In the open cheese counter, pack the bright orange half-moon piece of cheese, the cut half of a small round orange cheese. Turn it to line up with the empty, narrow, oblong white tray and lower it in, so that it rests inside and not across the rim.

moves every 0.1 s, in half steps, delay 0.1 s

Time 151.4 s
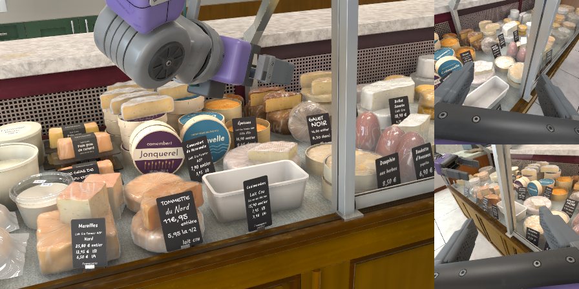C522 R595535418407522530531499595094e667452378 L509535415549532582584511446094e503456331

hold
L488508502497500501500
L469522507493502501500
L449536509488502504500
L434546513485504505500
L427552515482504506500
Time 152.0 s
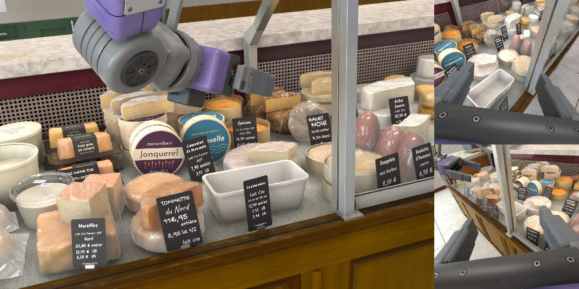C522 R595535418407522530531499595094e667452378 L501541416549538579583509444094e502459333

L425554514482504506500
L425554514482504506500
L423554513482504507500
L423552513482504507500
L427548515484504506500
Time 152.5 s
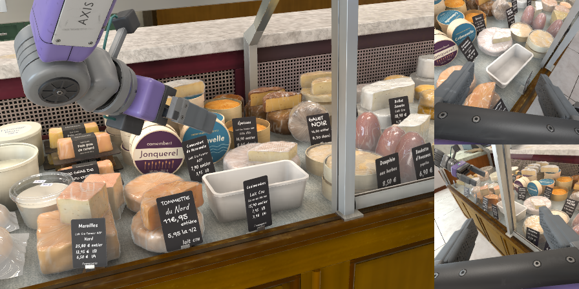C522 R595535418407522530531499595094e667452378 L478557420550554568579503439094e496479344

L436544512487504505500
L448536511489502506500
L466522508491500505500
L484508502
L496500500500500500500
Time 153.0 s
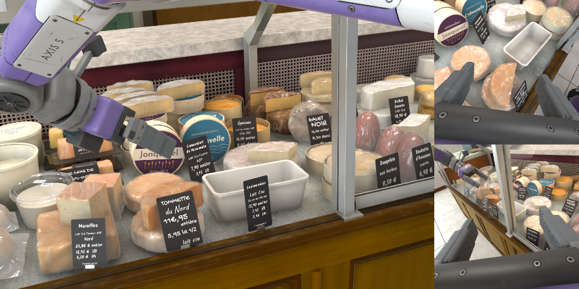C522 R595535418407522530531499595094e667452378 L467565423549562561578500437094e493494348

hold
hold
L501500503499500502472
L506508507496502505500
L511518511490504509500
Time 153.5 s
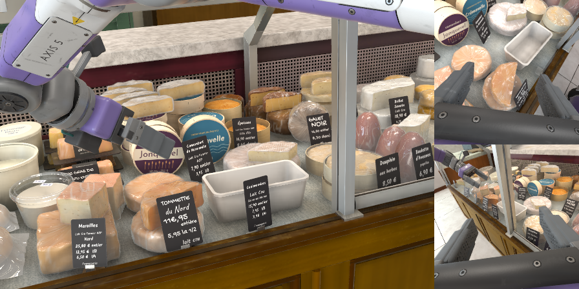C522 R595535418407522530531499595094e667452378 L467565423549562561578500437094e493495349

L515532517483506515500
L516542520480508517500
L518550519480508517500
L516550518482506516500
L513544514485506515500
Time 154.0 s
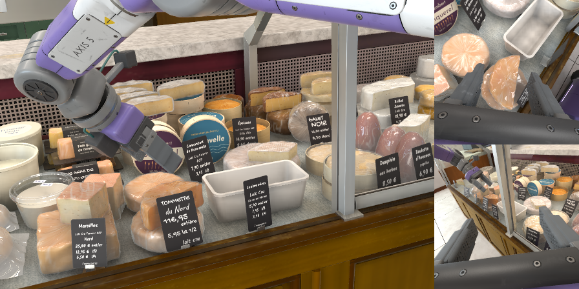C522 R595535418407522530531499595094e667452378 L471575427543577547573500432066e498499355

L509536510488504512500
L504520506
hold
L500500500500500500500
hold
L500502500499500502500
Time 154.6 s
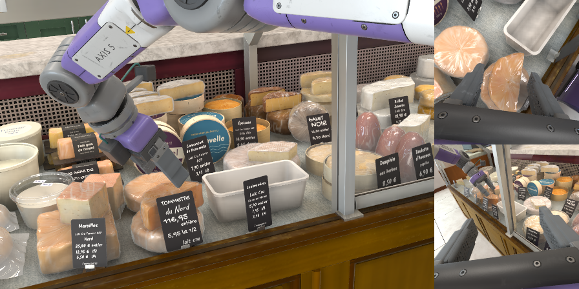C522 R595535418407522530531499595094e667452378 L473581429539583540572500431066e502503360

L501512503493500506500
L503520503489500511500
L505524504489500511500
L503520503492500510500
L499518502493500506500
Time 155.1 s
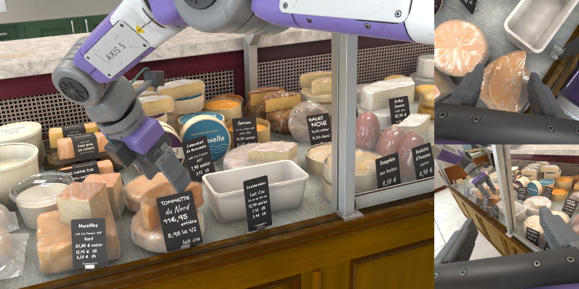C522 R595535418407522530531499595094e667452378 L474584430534587535572500431066e504504362

L499514502
L497512501
L497510501
L497510501
L499508502
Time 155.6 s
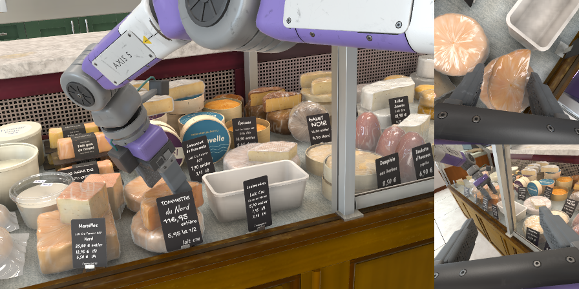C522 R595535418407522530531499595094e667452378 L473588430532589532572500430066e505508363

L499506502
hold
L500502500500500500496
hold
L500502500500500500496
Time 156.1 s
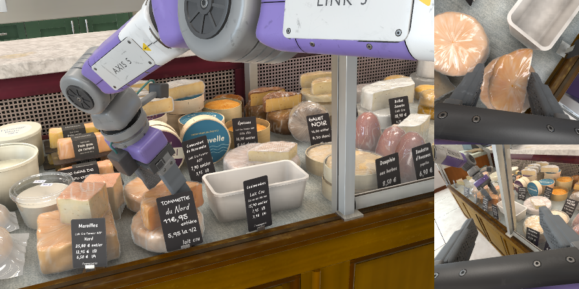C522 R595535418407522530531499595094e667452378 L473589430532589532572500431066e505510363

hold
hold
L499502502502500501496
L499502502
L499502502502502501496
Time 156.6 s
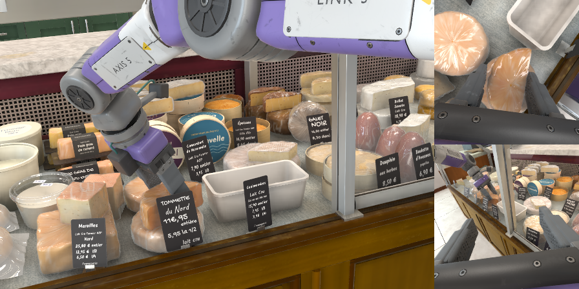C522 R595535418407522530531499595094e667452378 L473589430532589532572500431058e505510363

hold
L500502500500500500496
hold
L499502502500500500496
hold
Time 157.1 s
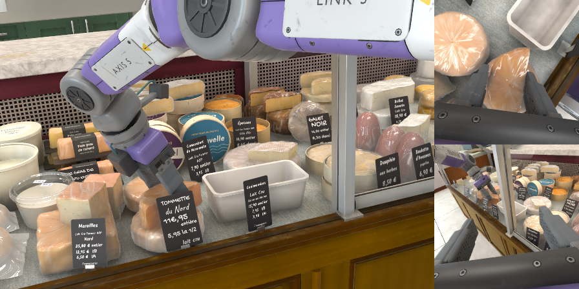C522 R595535418407522530531499595094e667452378 L473589430532589533572500430053e505510362

L500500500500500500496
hold
L502500501500500500505
hold
hold
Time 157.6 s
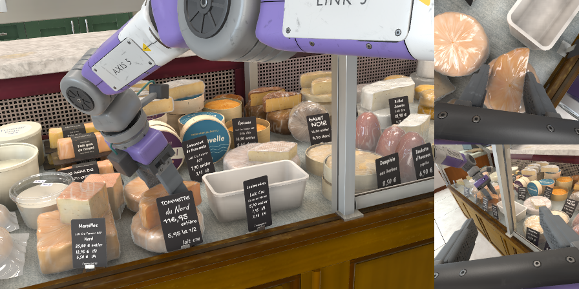C522 R595535418407522530531499595094e667452378 L473589430532589533572500430051e505510362

L500500500
L500498500
L500492500
L499484502
L497474501
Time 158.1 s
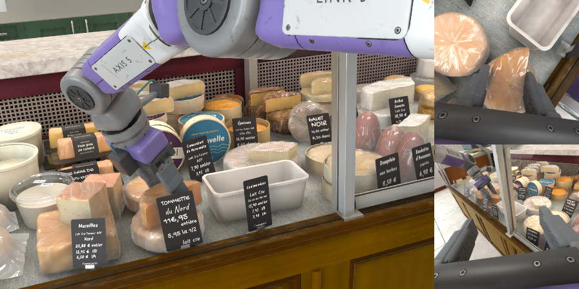C522 R595535418407522530531499595094e667452378 L473589430532589533572500430051e505509363

L497462501
L497448503
L508446506498504504500
L530454512498510510500
L552466522499516517500
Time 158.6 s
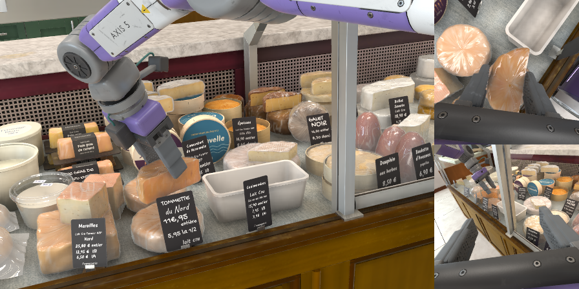C522 R595535418407522530531499595094e667452378 L474578432530590532570501429051e506501363

L563482526499520523500e563434531
L568494529500522526500
L572498530501522524500
L573500528503522525500
L573500528504522526500
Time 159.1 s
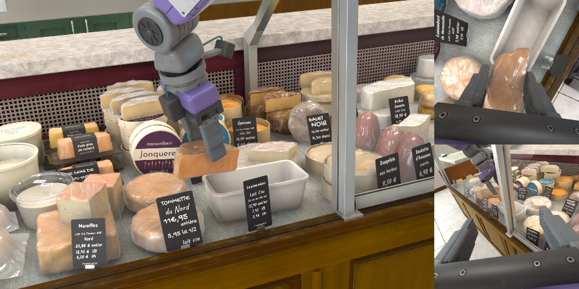C522 R595535418407522530531499595094e667452378 L491575439516595527554515417051e521485370

L572500530505522524500
L566500530504520521500
L557500524505516519500
L546500519505512515500
L531498513504508510500
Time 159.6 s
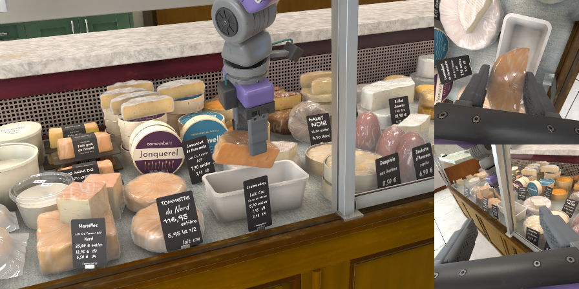C522 R595535418407522530531499595094e667452378 L509575446502595530534528410051e537478374

L515498506
hold
hold
L500520500499500502500
L501542503498500504500
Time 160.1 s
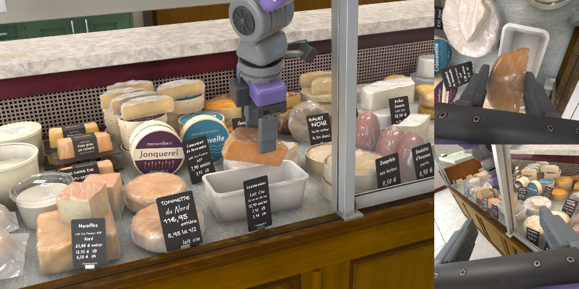C522 R595535418407522530531499595094e667452378 L512575447499595532531530410051e541477374

L502552501
L500546500
L498540499
L500534500
L500530500
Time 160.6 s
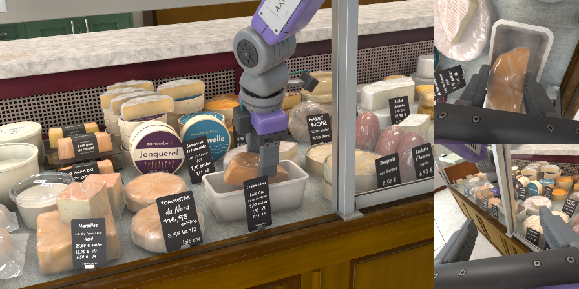C522 R595535418407522530531499595094e667452378 L512588448498595531530530410051e540485377

L500524500
L500518500
L500512500
L500506500
hold
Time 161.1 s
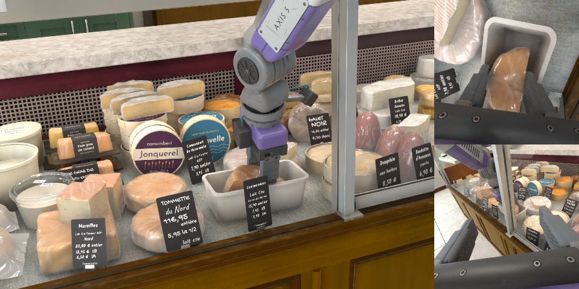C522 R595535418407522530531499595094e667452378 L512593448498595531530530410051e539489378

hold
L500502500500500500510
L500502500500500500506
hold
hold
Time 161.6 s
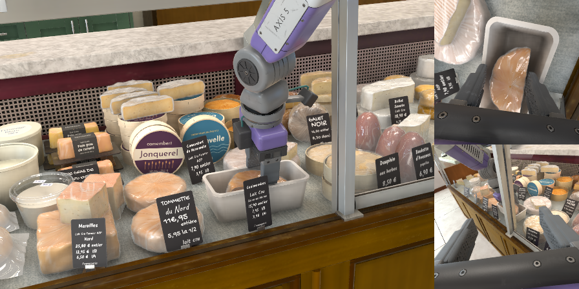C522 R595535418407522530531499595094e667452378 L512593448498595531531530410061e539490378

hold
L500498500
L500488500
L500474500
L498458499
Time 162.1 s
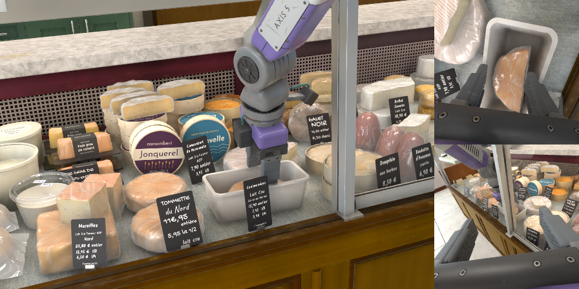C522 R595535418407522530531499595094e667452378 L512592448498595531530530410057e539489378

L500444500
L496430498502500496523
L489420491502500490500
L479428483506502481500
L472444479509502473500
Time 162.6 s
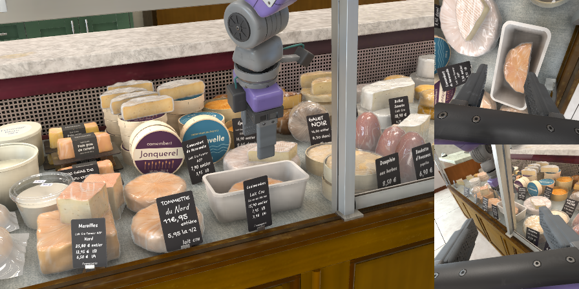C522 R595535418407522530531499595094e667452378 L510575446503595533532530410057e539477374

L468460478511500470500
L470466479512500470500
L474472480511502474500
L479476483509502480500
L485484489505500487500
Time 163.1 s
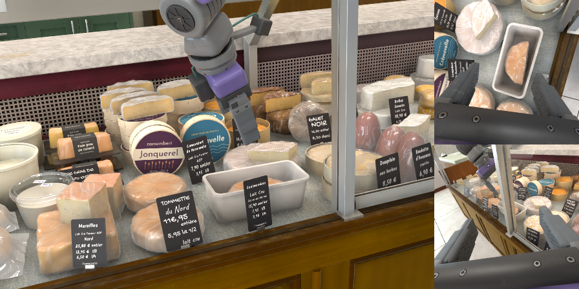C522 R595535418407522530531499595094e667452378 L503565441526587541538530413080e521472364

hold
hold
hold
hold
hold
hold
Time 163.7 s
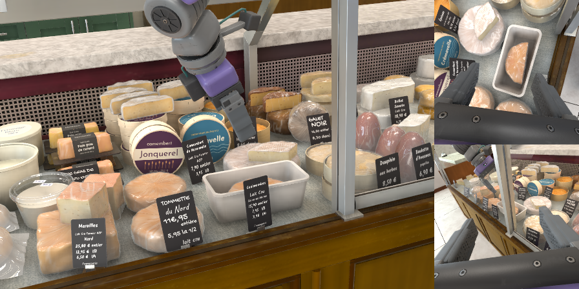C522 R595535418407522530531499595094e667452378 L501563440529586543540530413080e518472362

hold
hold
hold
hold
hold
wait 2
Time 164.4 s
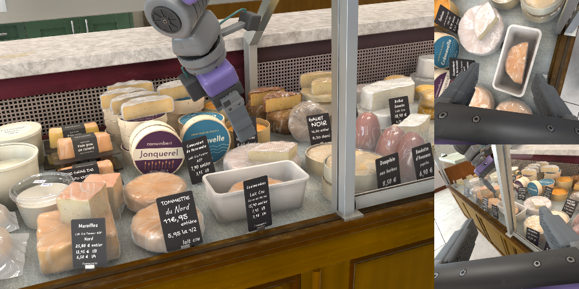C522 R595535418407522530531499595094e667452378 L501563440529586543540530413080e518472362

done
